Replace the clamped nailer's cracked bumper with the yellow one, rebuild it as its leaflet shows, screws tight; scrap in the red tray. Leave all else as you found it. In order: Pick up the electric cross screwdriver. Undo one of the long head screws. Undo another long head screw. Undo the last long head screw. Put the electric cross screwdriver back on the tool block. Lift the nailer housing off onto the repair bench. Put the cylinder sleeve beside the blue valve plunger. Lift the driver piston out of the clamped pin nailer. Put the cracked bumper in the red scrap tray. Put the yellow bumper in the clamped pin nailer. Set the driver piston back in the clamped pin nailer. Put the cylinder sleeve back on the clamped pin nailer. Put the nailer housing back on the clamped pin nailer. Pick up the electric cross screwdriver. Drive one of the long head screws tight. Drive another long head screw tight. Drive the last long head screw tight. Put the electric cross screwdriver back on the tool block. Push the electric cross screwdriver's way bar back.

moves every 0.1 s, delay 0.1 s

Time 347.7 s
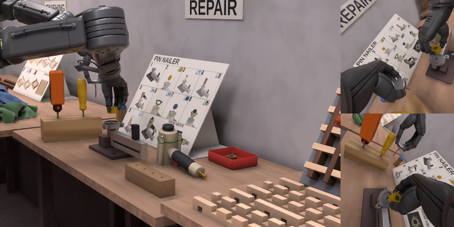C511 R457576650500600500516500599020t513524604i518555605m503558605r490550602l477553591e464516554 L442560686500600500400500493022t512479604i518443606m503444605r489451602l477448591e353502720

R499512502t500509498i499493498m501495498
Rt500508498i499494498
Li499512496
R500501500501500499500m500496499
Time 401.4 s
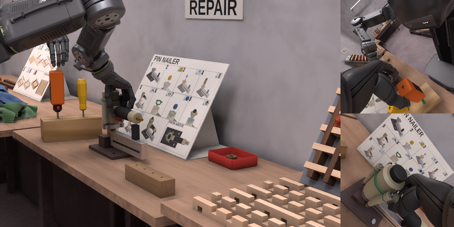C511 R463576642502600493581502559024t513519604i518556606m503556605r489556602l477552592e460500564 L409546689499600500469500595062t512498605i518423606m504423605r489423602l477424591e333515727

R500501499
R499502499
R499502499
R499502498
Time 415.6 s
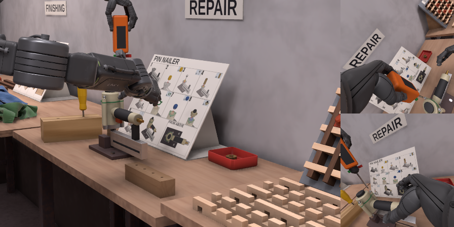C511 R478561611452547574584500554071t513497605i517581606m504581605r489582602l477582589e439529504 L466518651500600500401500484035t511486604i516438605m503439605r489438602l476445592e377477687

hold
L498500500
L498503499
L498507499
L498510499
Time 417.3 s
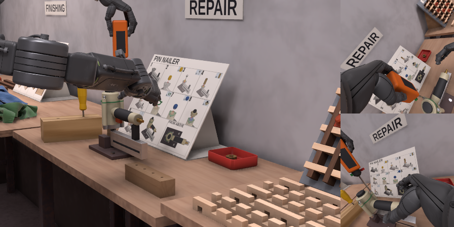C511 R478561611452547574584500554071t513497605i517581606m504581605r489582602l477582589e439529504 L466521650501600500401501485035t511487604i516439605m503439605r489438602l476445592e378478688

hold
L499506501
Lt504454480i501526491m501518493r500505499
L498506500500501501500
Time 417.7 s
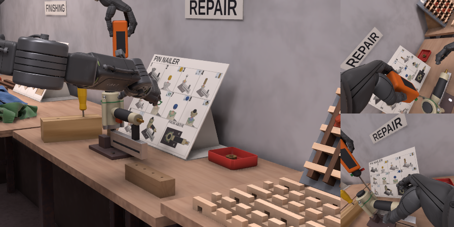C511 R478561611452547574584500554071t513497605i517581606m504581605r489582602l477582589e439529504 L466521650501600500401501485035t511487604i516439605m503439605r489438602l476445592e378478688

hold
hold
L499506501
hold
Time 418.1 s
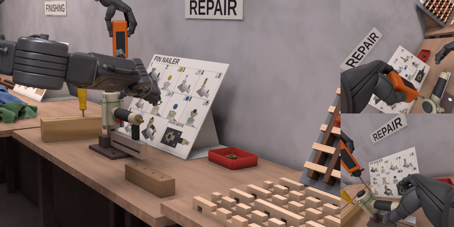C511 R478561611452547574584500554071t513497605i517581606m504581605r489582602l477582589e439529504 L465522650500600500401500485035t511487604i517439605m502439605r489438602l476445592e378478688

hold
hold
L499506500
L498506500t505454480i500525492
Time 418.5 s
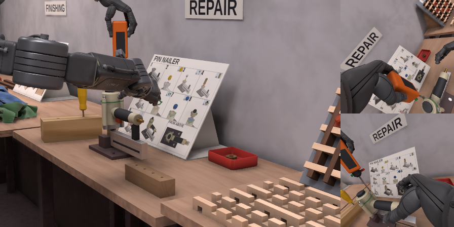C511 R478561611452547574584500554071t513497605i517581606m504581605r489582602l477582589e439529504 L466522650500600500401500486035t511487604i517439605m502439605r489438602l476445592e378478688

hold
hold
hold
L499506501500501500500
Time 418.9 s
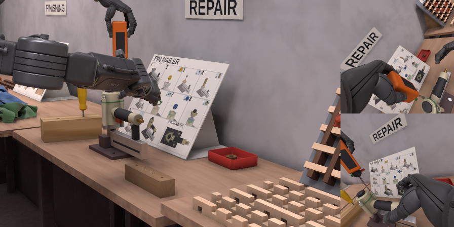C511 R478561611452547574584500554071t513497605i517581606m504581605r489582602l477582589e439529504 L465522650500600500401500486035t511487604i518439605m503439605r489438602l476445592e378478688

hold
hold
L499506500
L499507500
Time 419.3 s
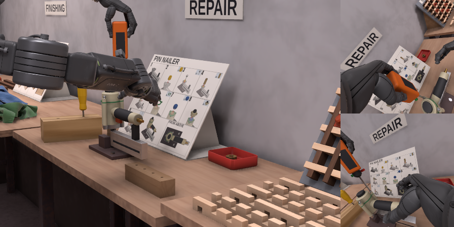C511 R478561611452547574584500554071t513497605i517581606m504581605r489582602l477582589e439529504 L466522650501600500401501486035t511487604i518439605m503439605r489438602l476445592e378478689

hold
hold
hold
L499506500500501501500
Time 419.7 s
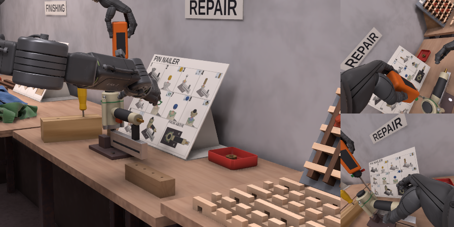C511 R478561611452547574584500554071t513497605i517581606m504581605r489582602l477582589e439529504 L465522650501600500401501486035t514487605i518438606m502440605r489440602l476445592e378478689

Li500527491r501505499
Lt489455479i501528490m502513495
hold
L499499500500500500500t484455479i502529490r500503500
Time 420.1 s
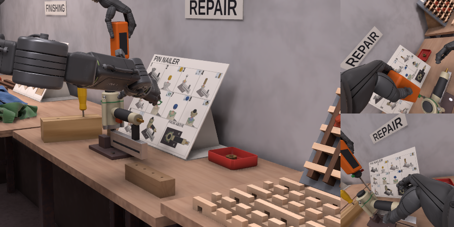C511 R477561611452547574584500554071t513497605i517581606m504581605r489582602l477582589e439529504 L465522651501600500401501485032t527485604i515438605m502443604r490446601l476445592e378478688

hold
L499499501
Li505530489m502514494r500504499
hold
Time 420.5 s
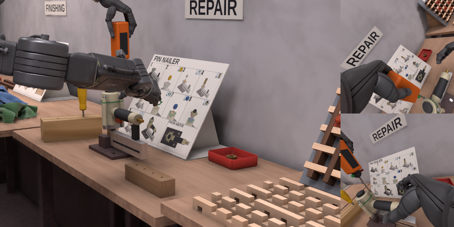C511 R478561611452547574584500554071t513497605i517581606m504581605r489582602l477582589e439529504 L466522651501600501401501483032t524485604i512438605m502442604r489447601l476445592e378478688

L498499501500500500500
L498499501500497500500
L499498501500492500500
L499498501500486500500
L499497501500482500500
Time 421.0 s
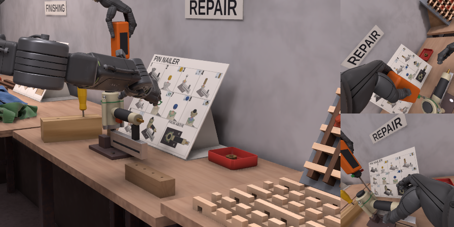C511 R478561611452547574584500554071t513497605i517581606m504581605r489582602l477582589e439529504 L466522651500600501402500479032t523485604i512438605m501442604r489447601l476445592e378477687

L499496501500480499500
L499496501500481499500t490455478m503516493r501507498
L498496500500484499500e504493482
L498496501500485500500t494454479i505528490m503516493
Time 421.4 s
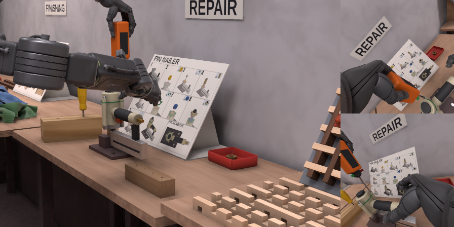C511 R478561611452547574584500554071t513497605i517581606m504581605r489582602l477582589e439529504 L466522651500600500409500459034t515487605i512438605m501440605r489443602l476445592e379475682

L498496500500484500500
L498496500500483500500i502525491r501510497
L498496499501485500500i497521493m501515494r501510496e506495481
L498496500501487500500i496519494
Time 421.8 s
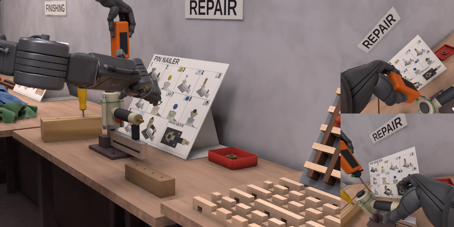C511 R478561611452547574584500554071t513497605i517581606m504581605r489582602l477582589e439529504 L466522652500600500418500443035t510489604i522441606m504440605r490441603l476445592e380473677

L498495501500487500500e507501489
L498495501500488500500t504453480r500511496e509506494
L498495501500490500500e509508497
L498498501500493500500t510454481r500512496e508508499
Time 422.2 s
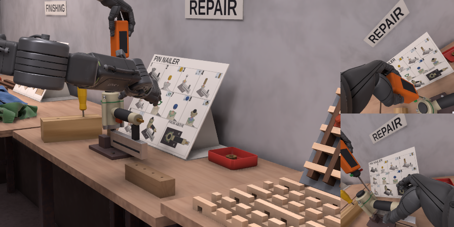C511 R478561611452547574584500554071t513497605i517581606m504581605r489582602l477582589e439529504 L466521651500600501428501431034t502487603i520441605m504439605r490437603l476445592e382473673

Lt512454481r499512497
hold
L498499500t513454481r499511497
hold
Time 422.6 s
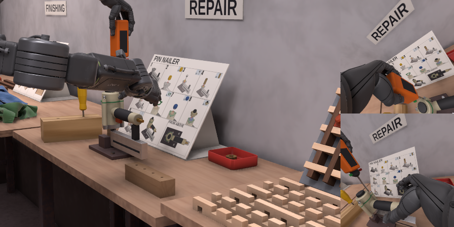C511 R478561611452547574584500554071t513497605i517581606m504581605r489582602l477582589e439529504 L466521652500600501432500427035t504487604i520441606m504439605r490437602l476445592e383475673

Lt512453480i498520493
L498498500
L498490500500503500500e497496497
L497480500500507500500e492490496
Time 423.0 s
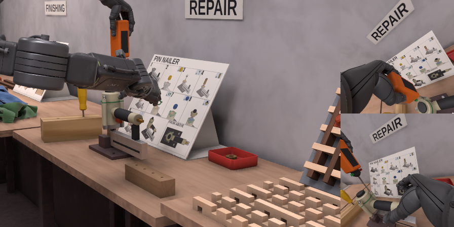C511 R478561611452547574584500554071t513497605i517581606m504581605r489582602l477582589e439529504 L466521651500600501432500427035t509488604i520440606m504439605r490439601l476445592e384475673

L495474500500512500500e487486497
L493475501500515500500e484486500
L489483503500518499500t508453479i497522493e481489510
L485491506500521499500e479494521
